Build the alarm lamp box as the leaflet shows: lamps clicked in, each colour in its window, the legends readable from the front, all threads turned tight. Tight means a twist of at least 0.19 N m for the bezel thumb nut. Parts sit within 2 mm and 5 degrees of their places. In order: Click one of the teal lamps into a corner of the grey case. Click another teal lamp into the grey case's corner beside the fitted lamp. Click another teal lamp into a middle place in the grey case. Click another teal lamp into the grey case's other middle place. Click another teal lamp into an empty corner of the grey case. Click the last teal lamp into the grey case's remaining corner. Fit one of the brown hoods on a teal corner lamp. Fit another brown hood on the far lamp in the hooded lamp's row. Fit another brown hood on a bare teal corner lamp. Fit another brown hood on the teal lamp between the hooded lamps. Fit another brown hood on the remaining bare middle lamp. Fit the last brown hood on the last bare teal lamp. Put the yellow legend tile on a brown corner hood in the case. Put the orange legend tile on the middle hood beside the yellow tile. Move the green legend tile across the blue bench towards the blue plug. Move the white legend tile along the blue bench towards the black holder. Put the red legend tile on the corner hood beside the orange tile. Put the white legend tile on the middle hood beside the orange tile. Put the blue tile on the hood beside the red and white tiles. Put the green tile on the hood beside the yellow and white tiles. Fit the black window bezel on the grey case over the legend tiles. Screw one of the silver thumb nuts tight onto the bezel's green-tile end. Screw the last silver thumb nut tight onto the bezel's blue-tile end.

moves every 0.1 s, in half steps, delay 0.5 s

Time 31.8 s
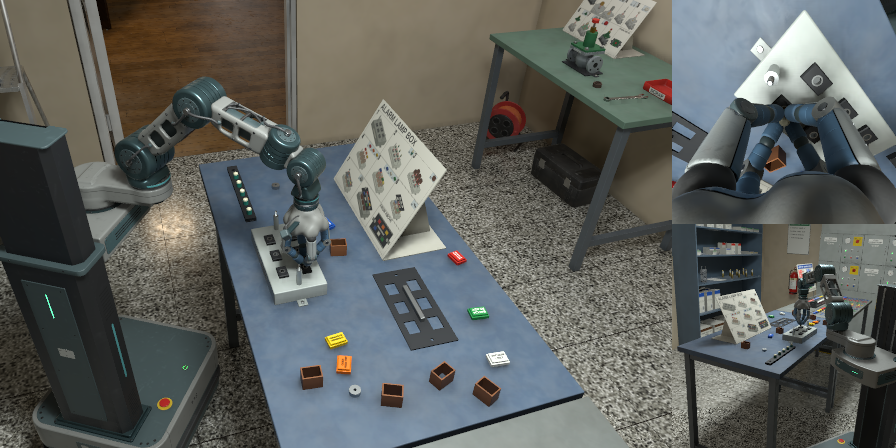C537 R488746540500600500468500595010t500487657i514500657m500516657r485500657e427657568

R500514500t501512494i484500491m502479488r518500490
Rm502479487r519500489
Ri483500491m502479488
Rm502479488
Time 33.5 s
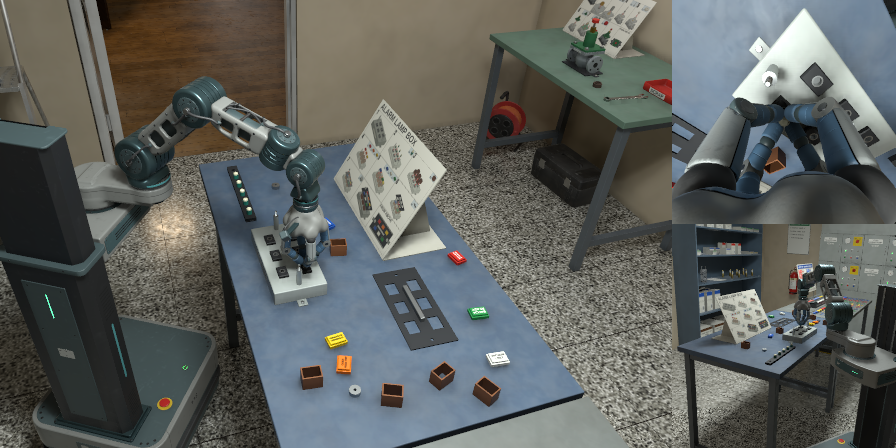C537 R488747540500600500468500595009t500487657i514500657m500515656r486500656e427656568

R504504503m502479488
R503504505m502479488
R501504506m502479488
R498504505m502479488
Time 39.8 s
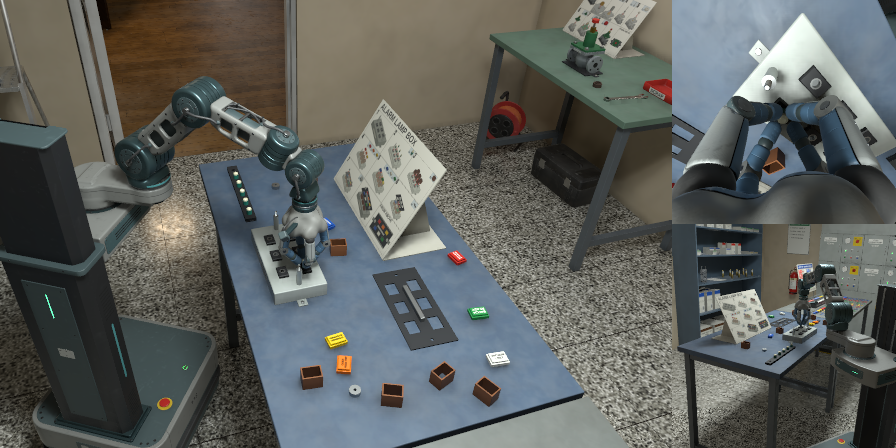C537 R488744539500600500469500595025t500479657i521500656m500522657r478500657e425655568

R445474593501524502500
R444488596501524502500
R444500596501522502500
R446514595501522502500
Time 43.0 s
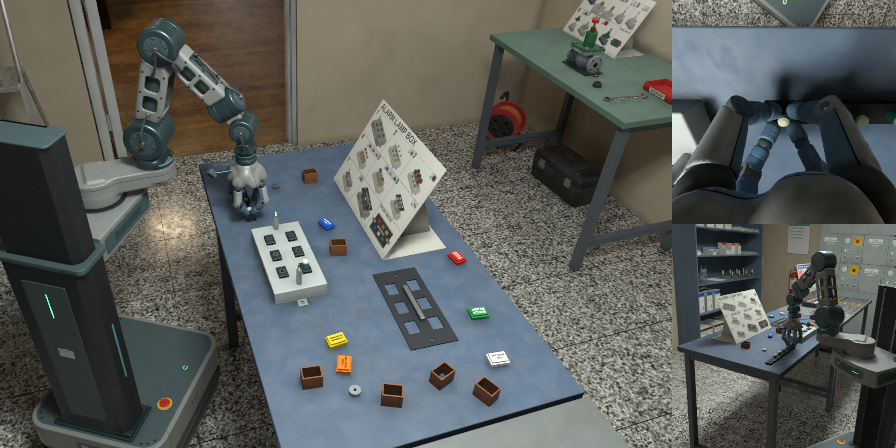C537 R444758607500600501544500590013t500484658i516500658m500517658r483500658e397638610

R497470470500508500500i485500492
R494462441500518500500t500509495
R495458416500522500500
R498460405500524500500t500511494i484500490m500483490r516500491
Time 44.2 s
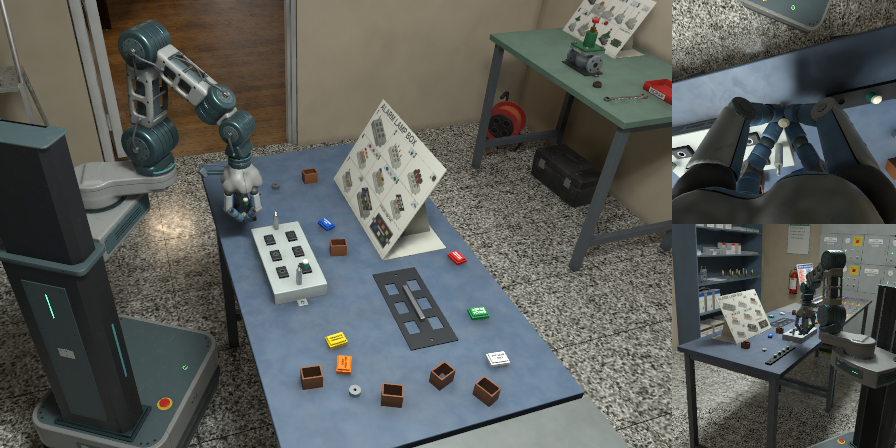C537 R446743575500600501567500574010t500486657i514500657m500515657r485500657e392637598

R564510418499524498500t500511494i483500490m500482490r517500491
R567514423499524498500t500513493i481500489m500480488r519500489
R560514440499524498500i480500488m500479488
R549512459499524498500
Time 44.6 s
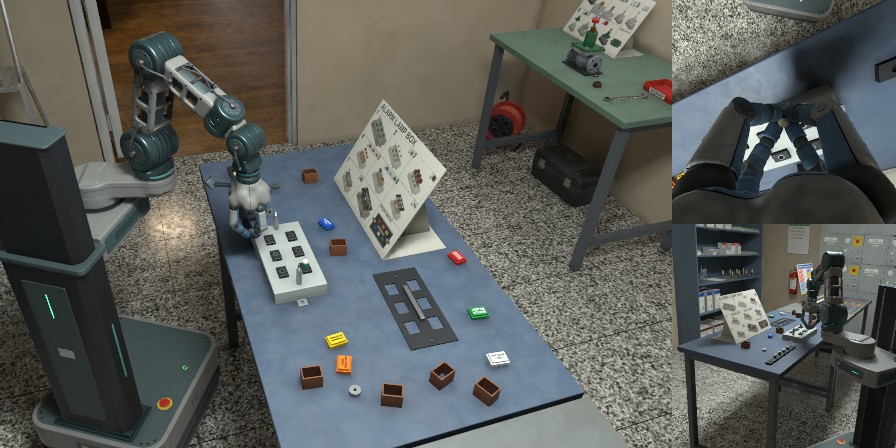C537 R455741555499600501579500561011t500486657i514500657m500515657r485500657e402640586

R532508475499524498500
R522506485499522498500
R511502495499514498500t500511495i483500491m500482490r516500491
Rt500509496i486500493m500485492r513500493
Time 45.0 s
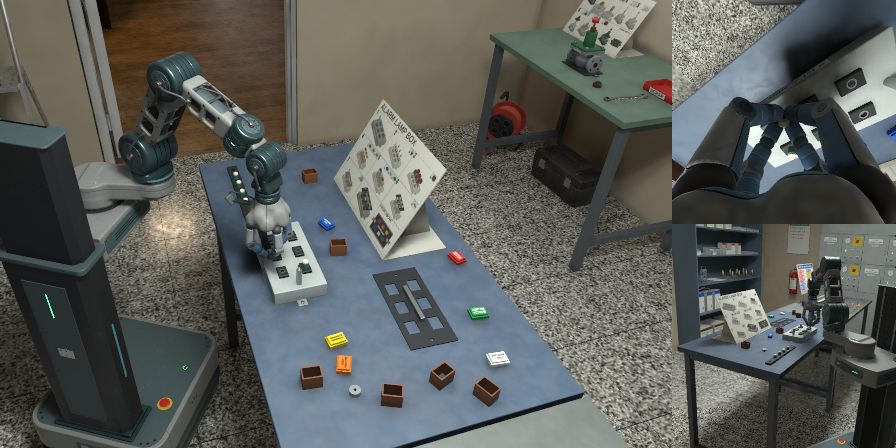C537 R469744539499600501589500546010t500486657i514500657m500515657r485500657e414647573

hold
R500500500
hold
R500504500
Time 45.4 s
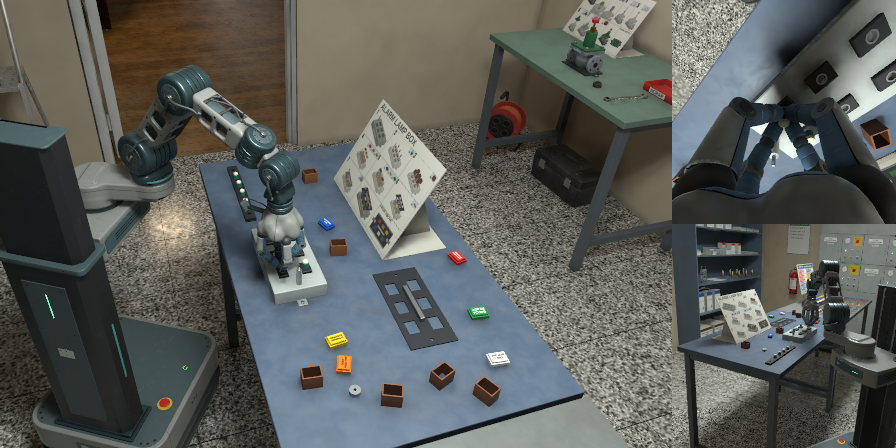C537 R474745535500600501595500533010t500486657i514500657m500515657r485500657e419651570

R498508501498500501500
R498510501
R501510502
R500508500
R500508500
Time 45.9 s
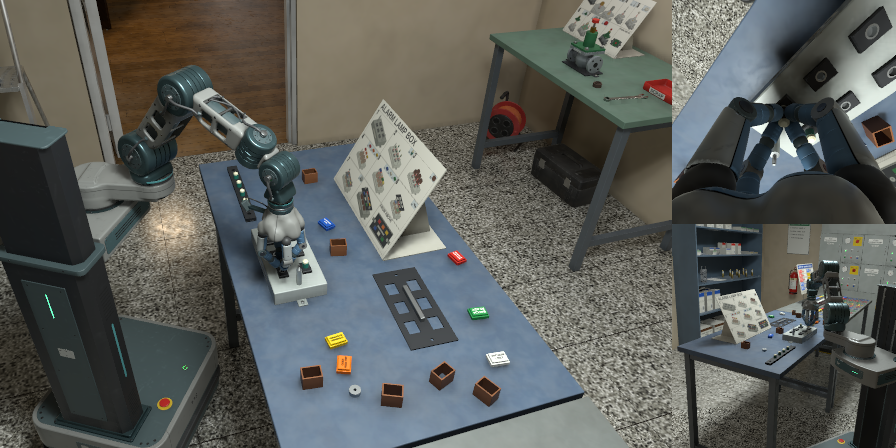C537 R474745535500600501595500532011t500486657i514500657m500515657r485500657e418651570

R500508500
R500508500
R500506500
R500504500
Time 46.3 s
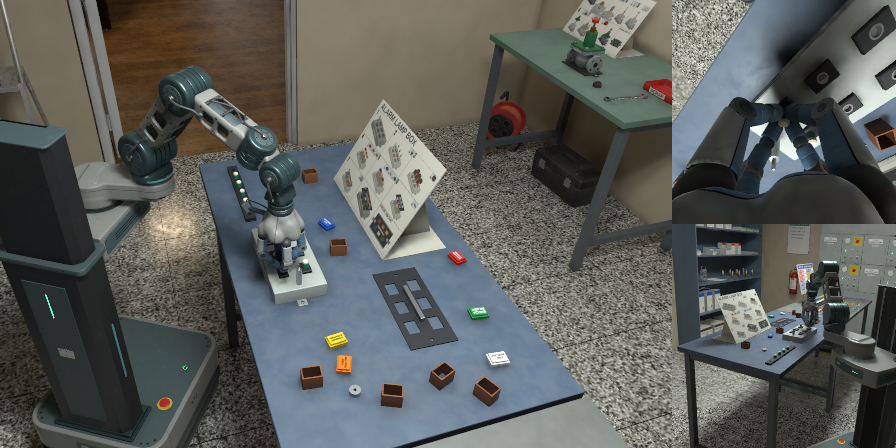C537 R474747535500600500595500532011t500486657i514500657m500515657r485500657e419651570

Rt500511495i484500491m500483491r515500492
Rt500512493i482500489m500481489r517500490
Rt500513493i480500488m500479488r519500489
R500504500
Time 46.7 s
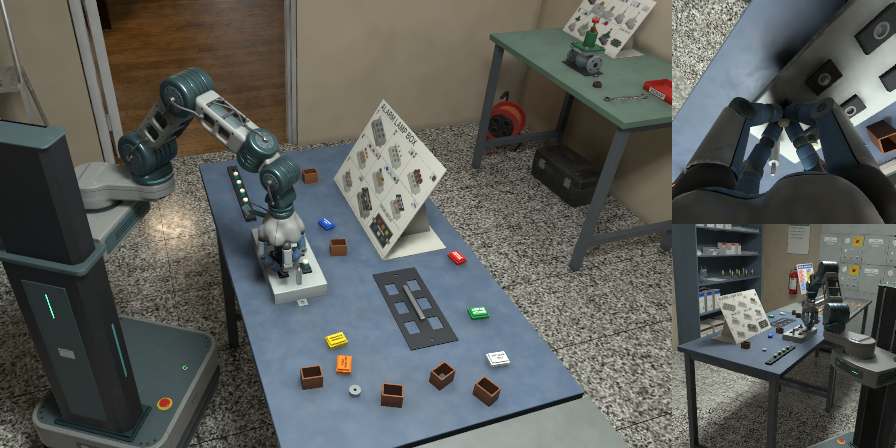C537 R474749535500600500595500532010t500486657i514500657m500515657r485500657e420652570

R500508500
R500514500m500479487
R500518500
R500522500
R500520500
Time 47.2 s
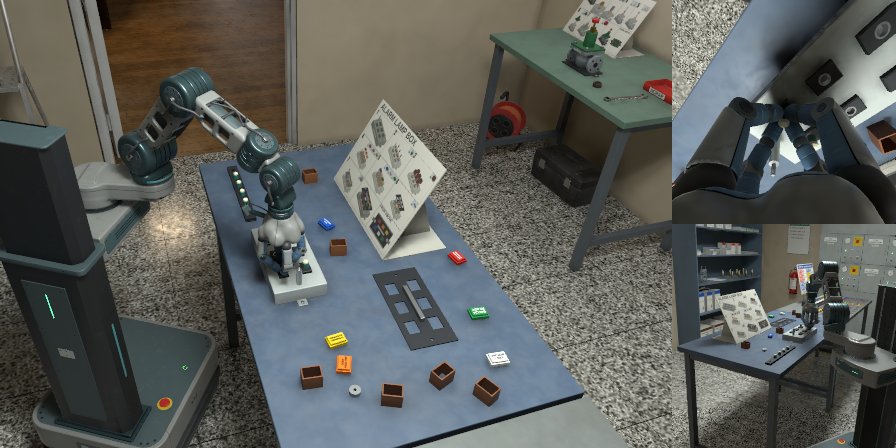C537 R474749535500600500595500532010t500486657i514500657m500515657r485500657e420652570

R500518500
R500510500
R500502500
R500498500
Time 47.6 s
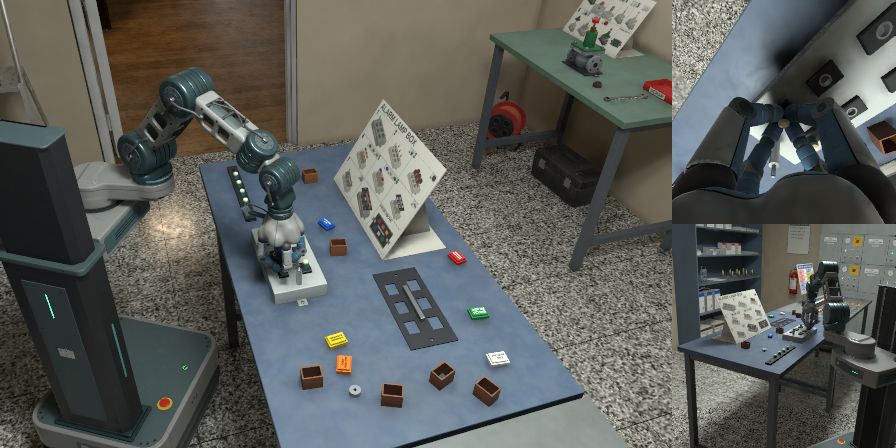C537 R474749535500600500595500532010t500486657i514500657m500514657r485500656e420652570

R500492500
Rt500511494i483500490m500482490r517500491
Rt500510495i485500492m500484492r515500492
Rt500511494i483500490m500482490r517500491
Rt500513493i480500489m500480489r519500489
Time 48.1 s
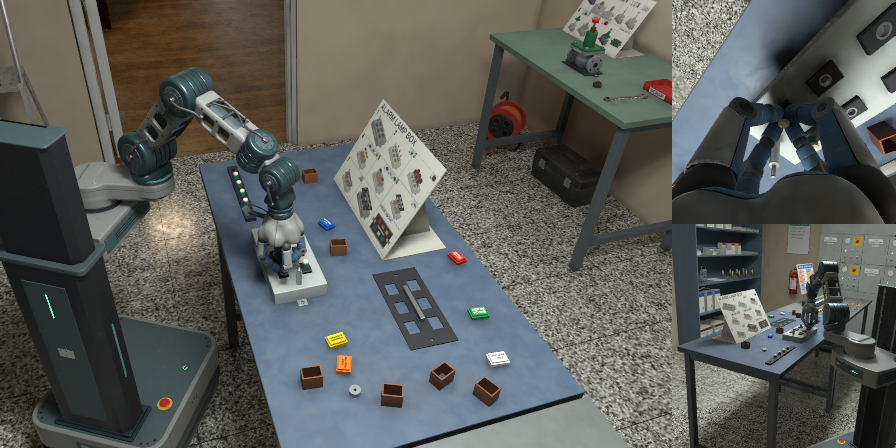C537 R474749535500600500595500532010t500486657i514500657m500515657r485500657e420652570

Ri479500488m500478488r520500489
R500492500t500507497i489500495m500489495r510500495
Rt500499500i501500500m500501500r499500500
R500492500t500498500i502500500m500502500r498500500
R500492500t500496500i504500500m500504500r496500500
R500486500t500490499i510500499m500510499r490500499
R498472501t500478500i522500500m500521500r478500500
R484466517500504500500t500474500i527500500m500526500r474500500
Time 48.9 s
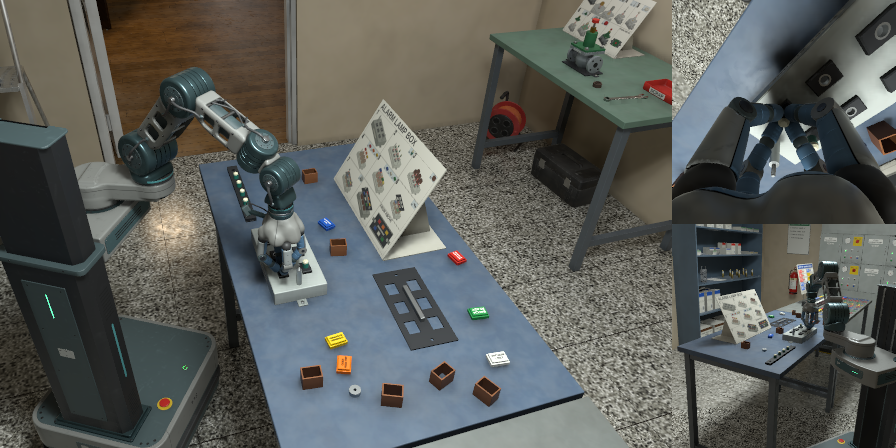C537 R474749535500600500595500532011t500485657i514500657m500515658r484500657e419652570

R456472546500514500500
R436480569501520502500r489500500
R432484580501520502500
R436488584501520502500
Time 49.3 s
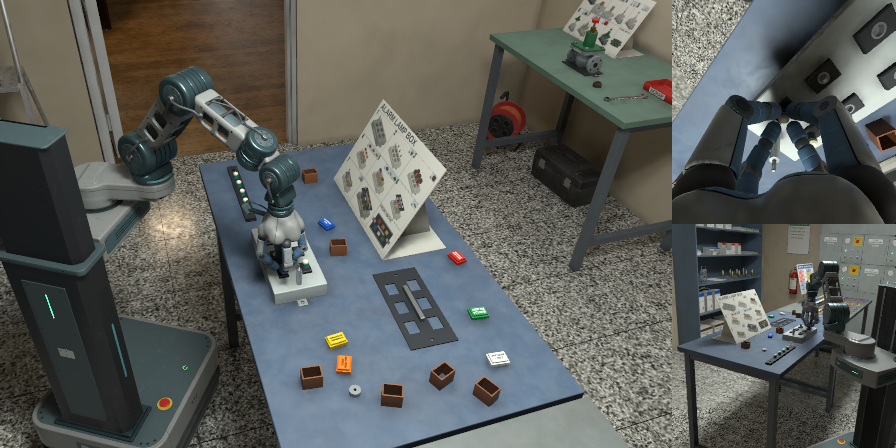C537 R474746535500600500595500532025t500478657i521500657m500522657r478500657e418650571

R441492589501522502500
R446494591501522502500
R451498592501522502500
R458502596501520502500
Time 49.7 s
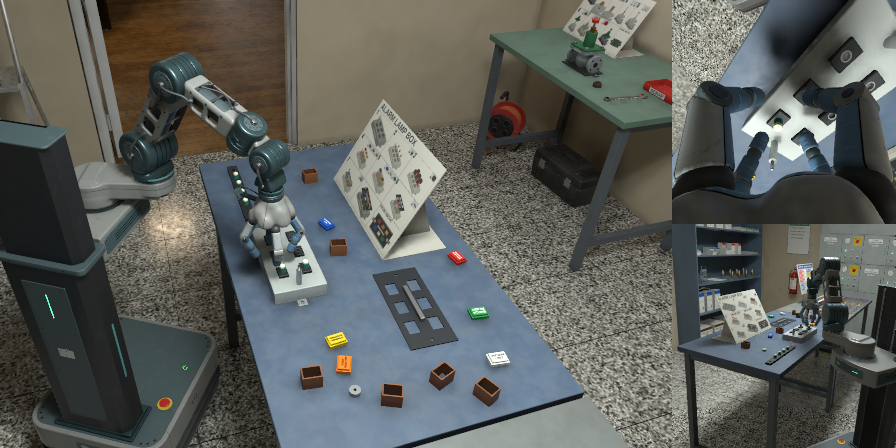C537 R465740545500600500597500523071t500455657i545500658m500544658r455500657e408643582

R463506598501520502500
R468508600501520502500
R473512600501522502500
R478518602501522502500
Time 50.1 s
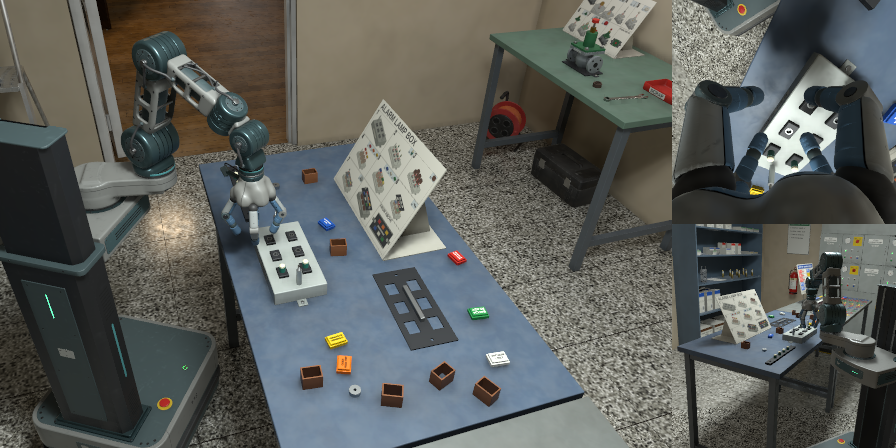C537 R452739563500600500600500507072t500455657i546500658m500545658r455500657e396638596

R485522603501520502500
R492526602500520500500
R497530599502520499500
R500528587502520499500
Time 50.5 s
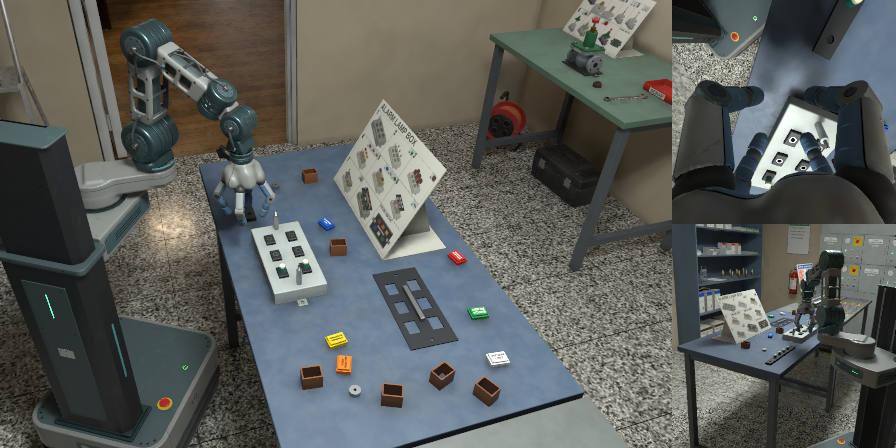C537 R445740584500600500600500492072t500454657i546500658m500545658r455500657e387636609

R504524567500520500500
R505518547500520500500
R504514531502520499500
R502508519502516499500
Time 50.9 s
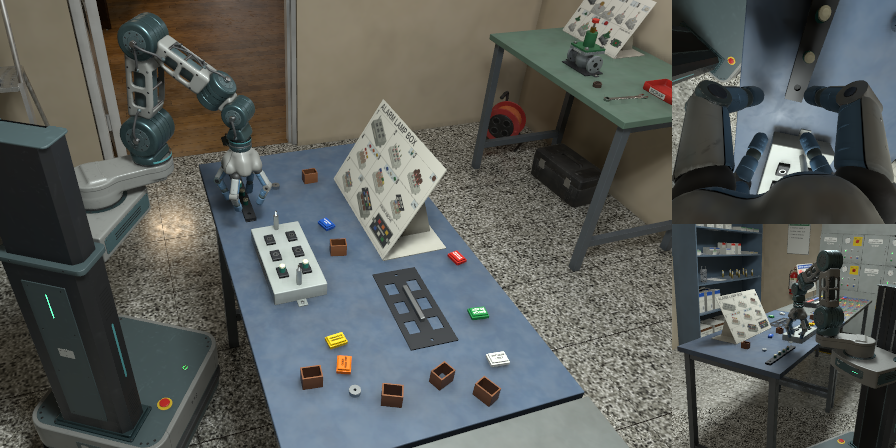C537 R442745605500600499597500476072t500454657i546500658m500545658r455500657e386637617

hold
hold
hold
R493510495t500512500i488500500m500488500r511500500
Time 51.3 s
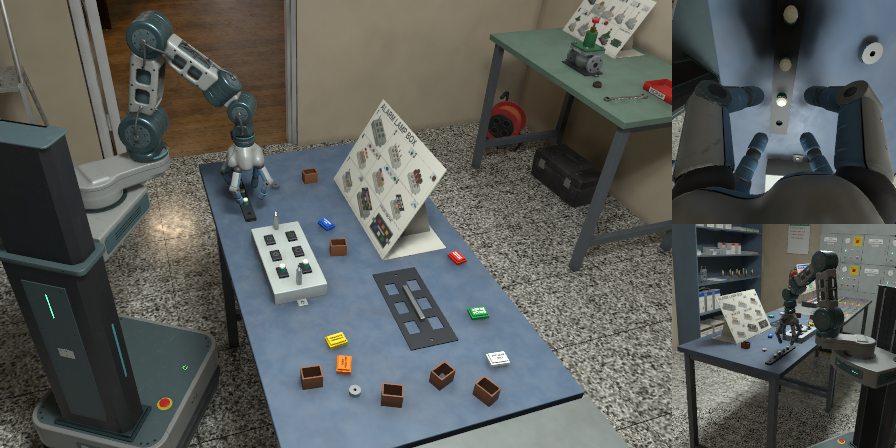C537 R442750619499600499592500462072t500454657i546500658m500545658r455500657e388638621

R487522491
R488530493t500512500i488500500m500488500r512500500
R494528496502502499500t500512500i488500500m500487500r512500500
R497520499t500512500i488500500m500488500r511500500
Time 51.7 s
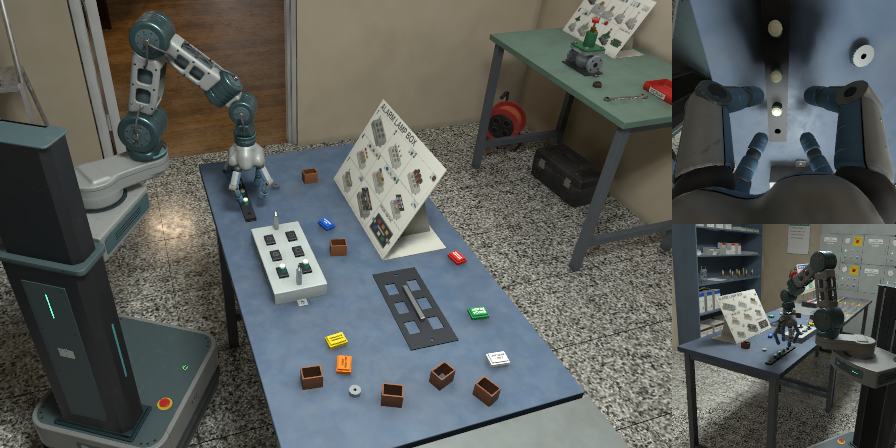C537 R442751620500600500590500457072t500454657i546500658m500545658r455500657e388638622

R497512499t500512500i488500500m500487500r512500500
Rt500512500i487500500m500487500r512500500
Rt500510500i488500500m500488500r512500500
Rt500505500i494500500m500494500r507500500
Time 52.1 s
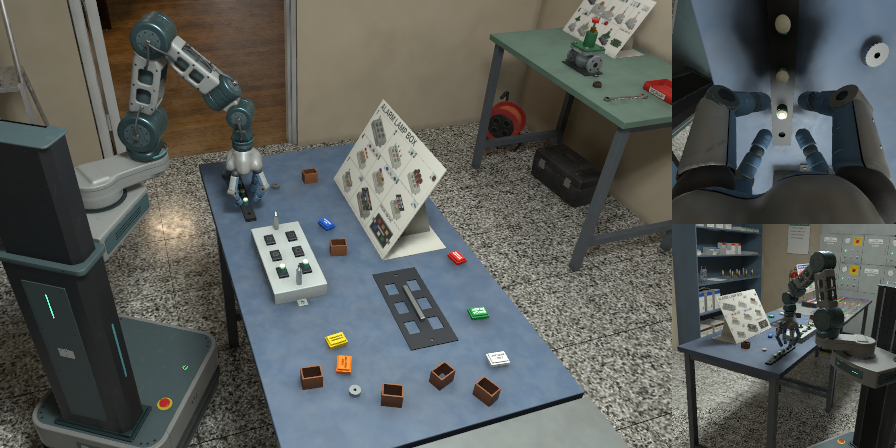C537 R440755619500600500590500457047t500467657i534500658m500533658r466500657e391638621

Rt500501500i495500500m500499500r505500500
Rt500504498i494500497m500493497r503500498
R500496500t500509495i486500493m500485492r511500494
R500488500t500514492i479500488m500478487r518500489
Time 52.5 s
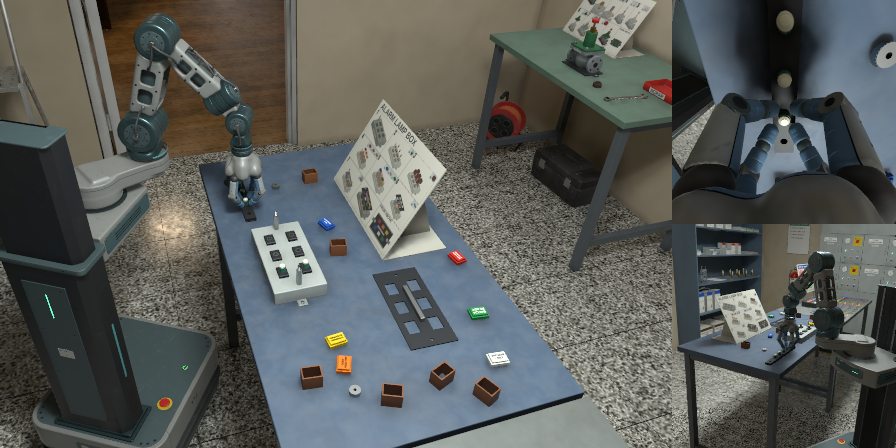C537 R440758619500600501590500456017t500482658i520500658m500519658r480500658e392639621

R500478496t500515492i478500487m500477486r520500488
R502464472500508500500t500512494i482500489m500481489r516500491
R504452445500518500500t500510495i485500491m500484491r512500493
R509446422500524500500i484500491m500483491r513500493
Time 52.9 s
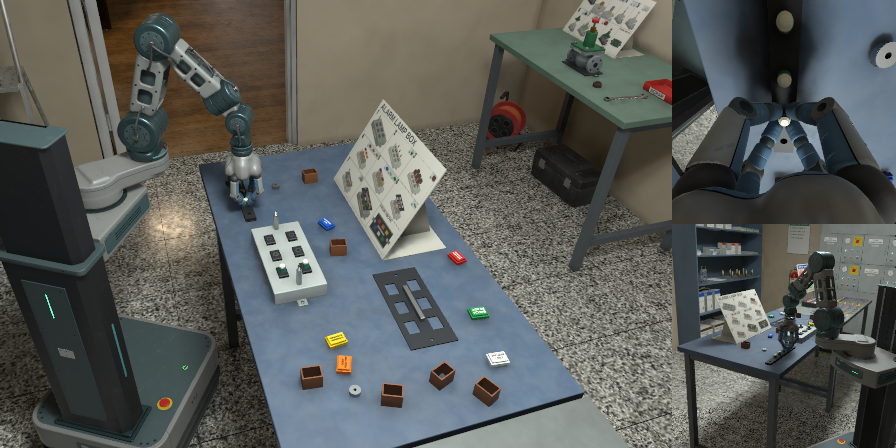C537 R440757619500600501590500456012t500485658i516500658m500516658r484500658e392639621

R515448413498524501500t500512494i482500490m500481489r515500491
R523452406499524503500t500513493i480500488m500479487r518500490
R532460405501524502500t500514493i479500488m500478487
R538468404500524500500
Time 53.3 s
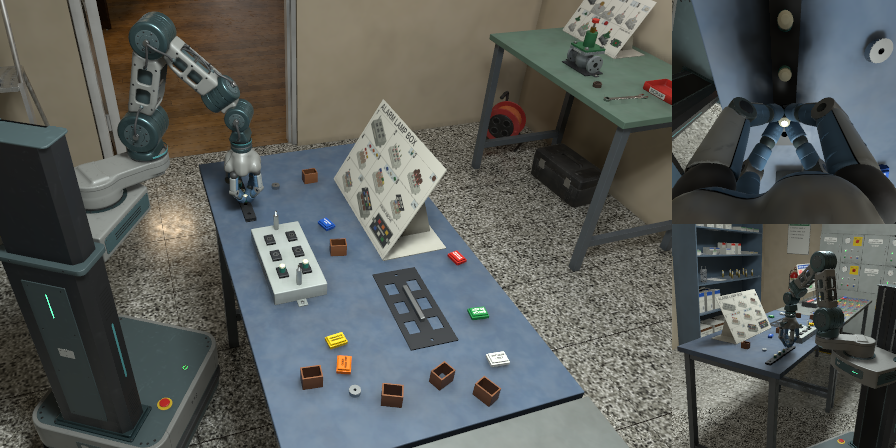C537 R440752615500600501588500453010t500486657i515500657m500515658r486500657e387637619

R546476407498524501500
R557486410498524501500t500509496i485500492m500484492r512500494
R565496413500524500500
R569506418500524500500t500510495i484500491m500483491r513500493
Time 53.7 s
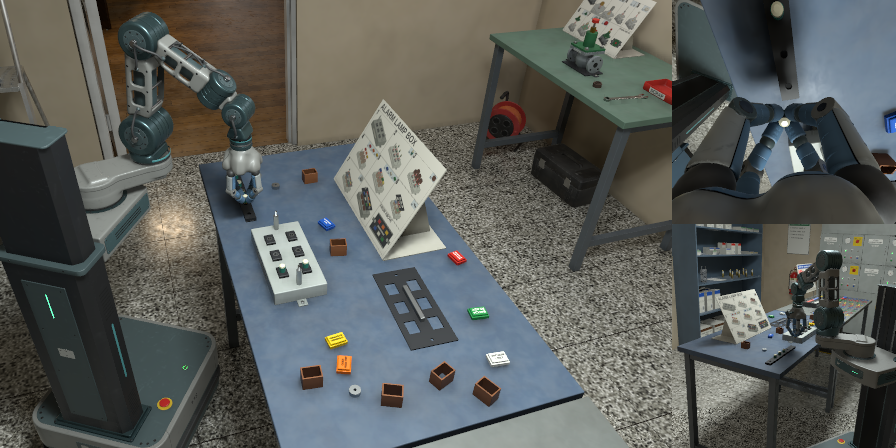C537 R444741596500600501578500438010t500486657i515500657m500515658r486500656e387637613

R574514424499524498500t500512494i482500490m500480489r516500492
R580524432499524498500t500513493i480500489m500478488r518500490
R580528441499524498500t500514493i479500488m500478487
R569528455499524498500
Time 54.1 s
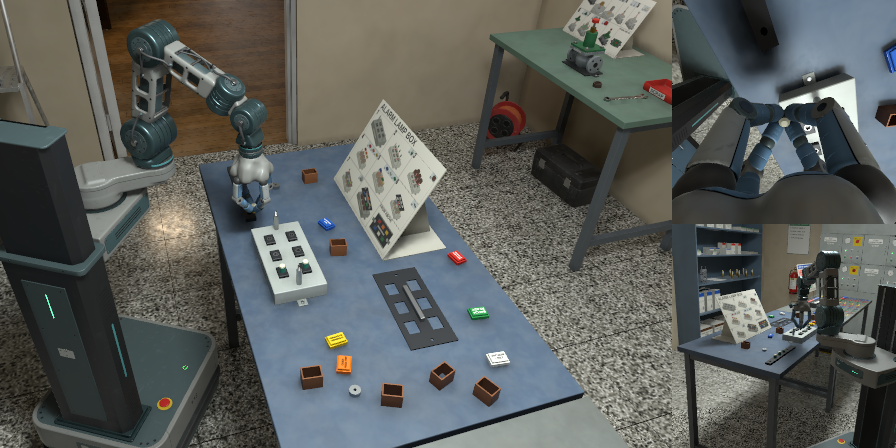C537 R455736577499600501566501425010t500486657i515500657m500515658r485500657e399639602

R555524471499524498500
R537516484499524498500
R524510490498524496500
R512506497
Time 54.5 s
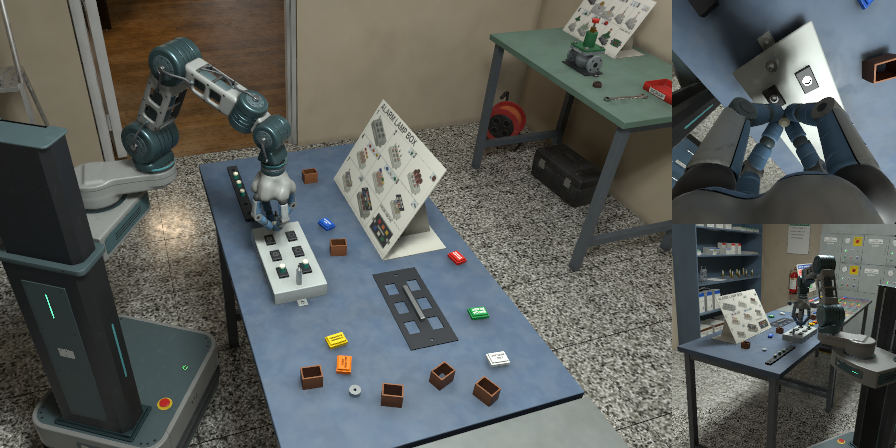C537 R471740562499600501552501415010t500486657i515500657m500515658r486500657e415647589

R504502500499504498500
Rt500509495i485500492m500484491r512500493
hold
hold
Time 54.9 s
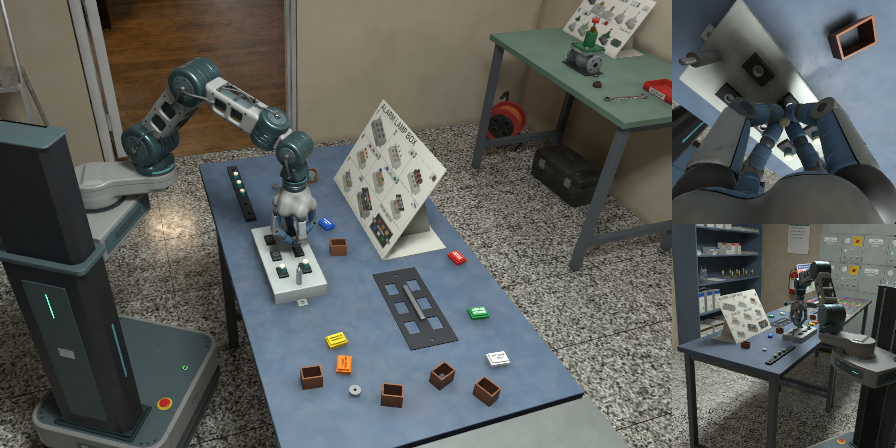C537 R482744556499600501536501407010t500486657i515500657m500515658r485500657e422653585

R498504501t500510495r512500494
R497510504
R497512504
R499510503
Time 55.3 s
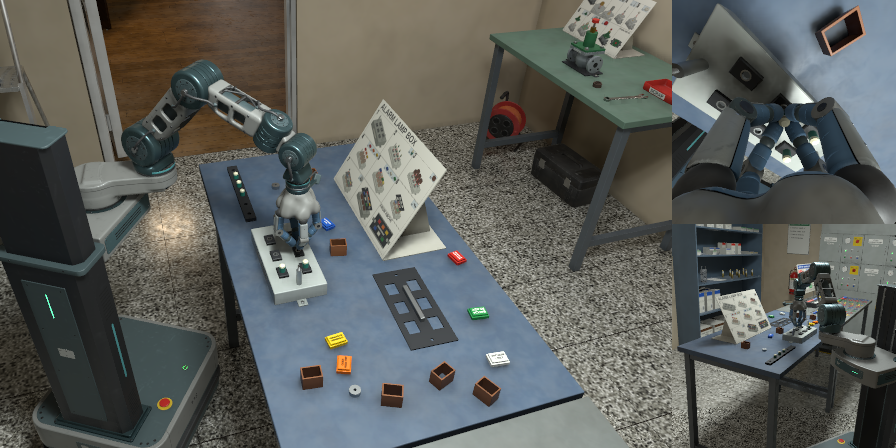C537 R483745555500600500532500405010t500486657i515500657m500515658r485500657e422653585

R500508500
R500508500
R500508500i484500491m500482490r513500493
R498510501
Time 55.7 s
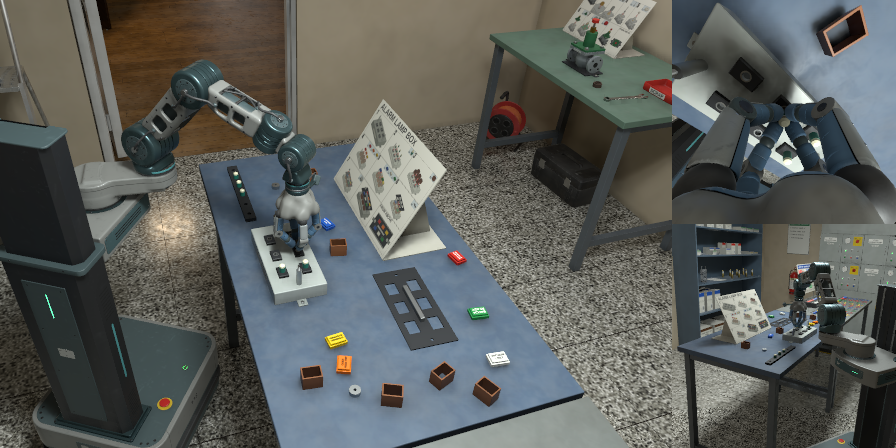C537 R482746556500600500532500405010t500486657i515500657m500515658r485500657e422653585

Ri485500492m500483491r512500494
hold
Rt500511495i483500491m500481490r514500493
Rt500512494i481500489m500479488r516500491
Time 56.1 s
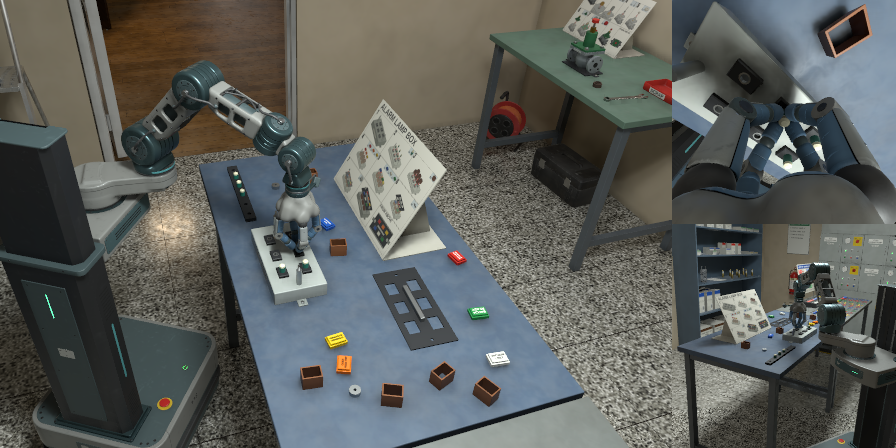C537 R483748556500600500532500405010t500486657i515500657m500515658r485500657e423654585

Rt500514493i479500488m500477487r518500490
R500504500
R500508500
R500514500
R498518501
R498520501
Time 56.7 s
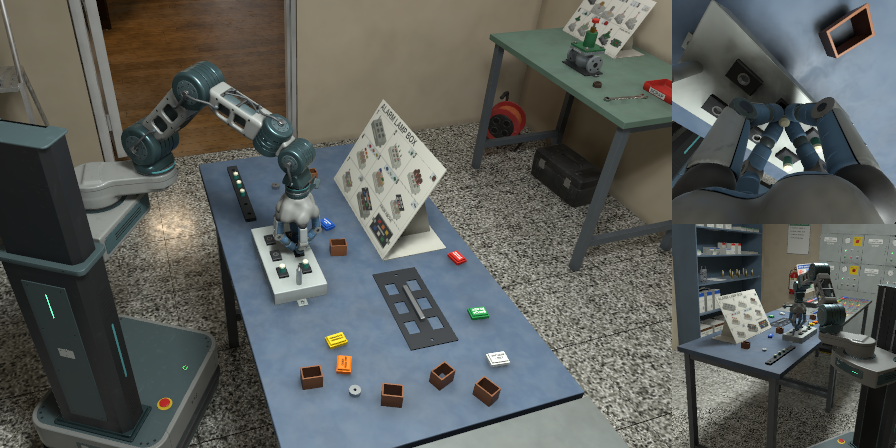C537 R483749556500600500532500405010t500486657i515500657m500515658r485500657e423654585

Rm500478487r519500489
R498514501
R498506501
R498498501
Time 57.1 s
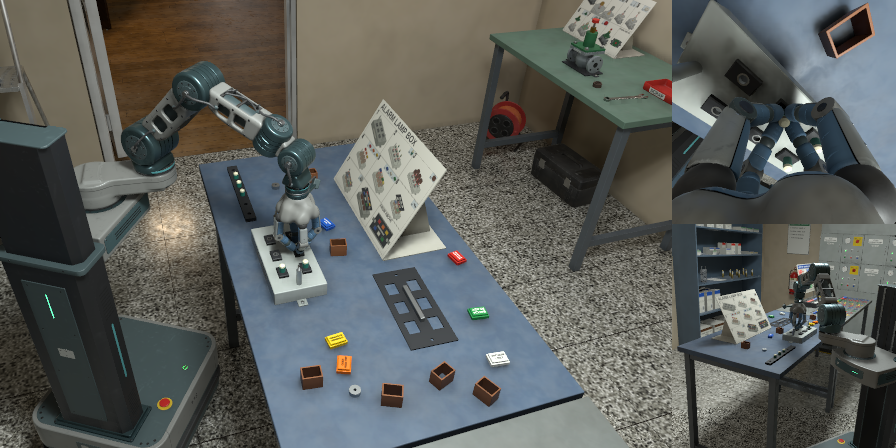C537 R483749556501600500532500405010t500486657i515500657m500515658r486500656e423654584

R498494501
R498492501
R498492501
hold
hold
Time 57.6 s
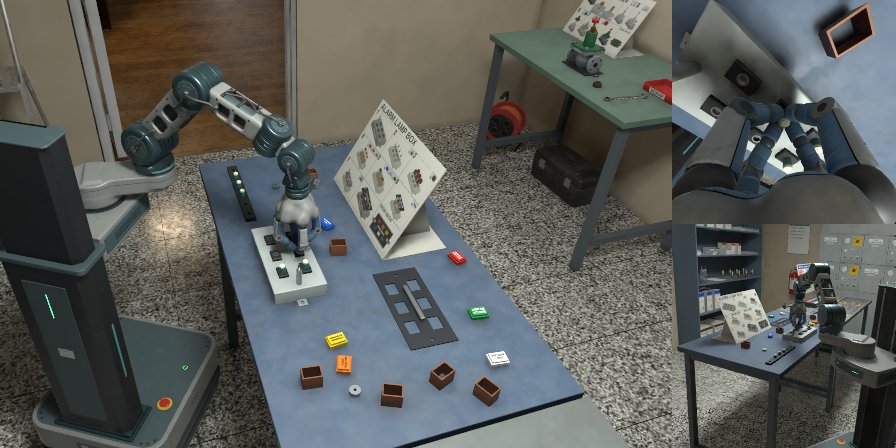C537 R483749556501600500532500405010t500486657i515500657m500515658r486500656e423654585

R498490501t500507496i489500494m500488494r510500495
Rt500500499i499500500m500499500r499500500
Rt500498500i502500500m500502500r498500500
R498486501t500496500i504500500m500504500r496500500
R500474500t500489500i510500499m500510499r489500500
R497462504t500478500i522500499m500522498r478500500
R482450531t500474500i526500499m500526499r474500500
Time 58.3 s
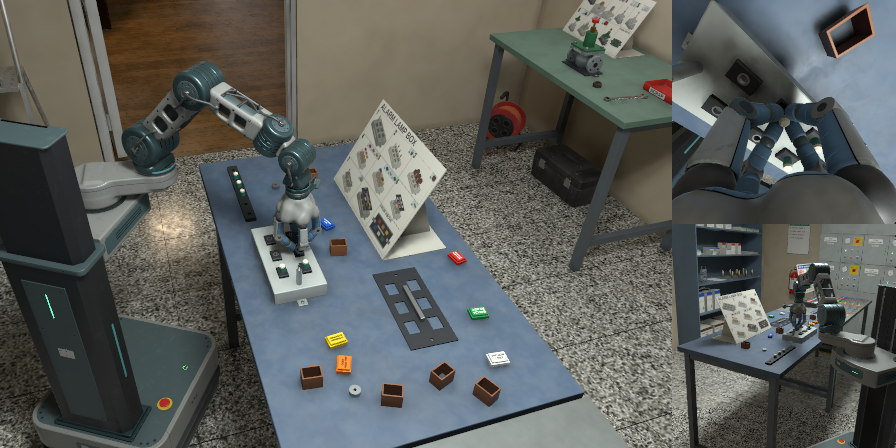C537 R483749556500600500532500405012t500485657i516500658m500516658r485500657e423654585

R465446561i520500500r480500500
R454448580500496500500t500490500m500511500
R452454584501490502500
R452464585501478502500
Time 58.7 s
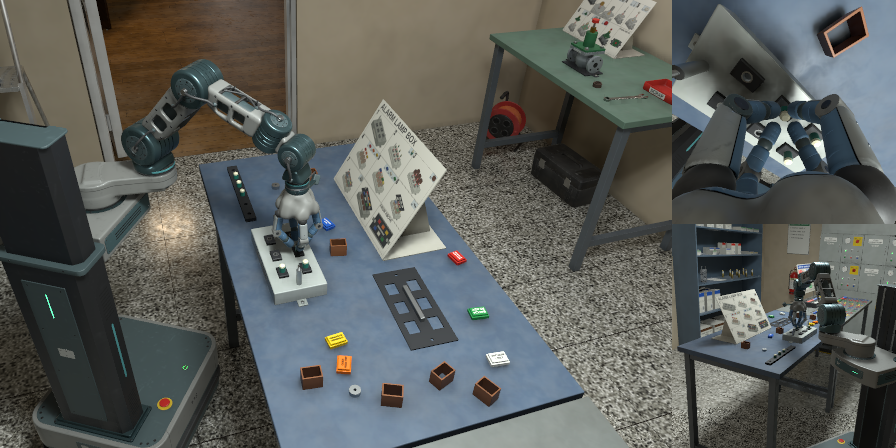C537 R482743556500600500532500405033t500474657i525500658m500526658r475500657e421652585

R450472589501466502500
R449482592498460501500
R449490592498458501500
R449500592501458502500
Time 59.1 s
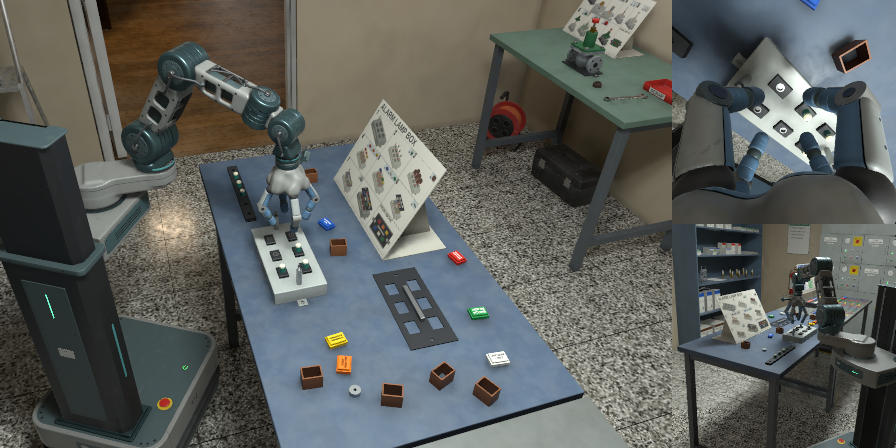C537 R474733571501600500535500406071t500455657i545500657m500545657r455500657e410644597

R448510590501458502500
R450520589501458502500
R450528589501458502500
R451538586501460502500
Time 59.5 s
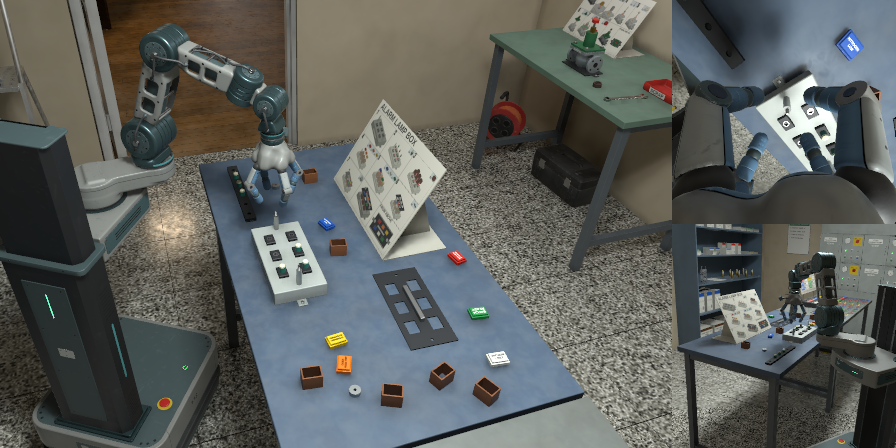C537 R463728590501600499559499419072t500455657i545500657m500545657r455500657e397639609

R453546583500464500500
R456552579500478500500
R460556573
R468552558
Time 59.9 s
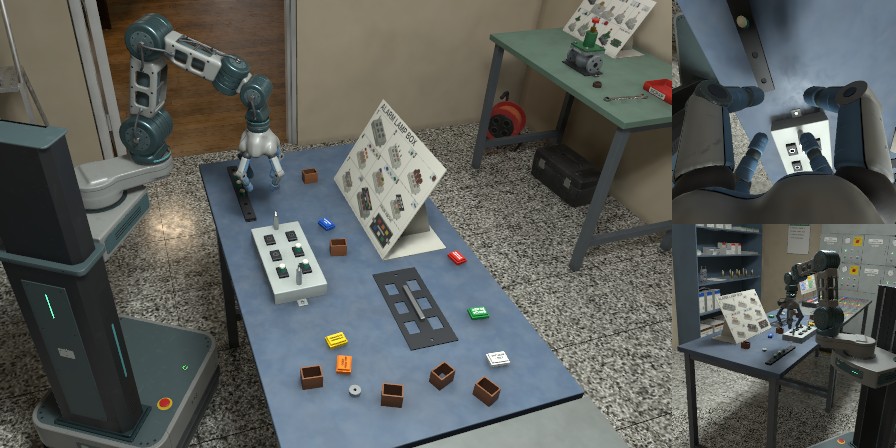C537 R452732609500600500581500441072t500455657i545500657m500545657r455500657e387637617

R475542541
R484528526
R490518516
R495508509
